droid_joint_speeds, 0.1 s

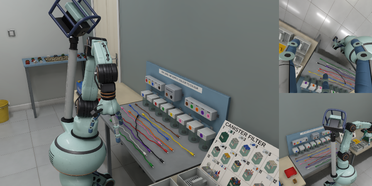R joints 102 9 96 10 78 166, -72 -429 354, 0 0 -100, 0 100 0, 142, tips 0 -82 147, 71 41 147, -71 41 147. Torso joints 215. Base. Camera -397 -1257 871, 46 81 -37, 87 -49 0

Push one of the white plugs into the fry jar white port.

[-0.02, 0.00, 0.00, 0.00, 0.00, 0.02, 0.00, 0.000, 0.015, 0.000, -0.015, -0.010, 0.000, 0.015, -0.010, 0.000, 0.000, 0.000, 0.000, 0.00]
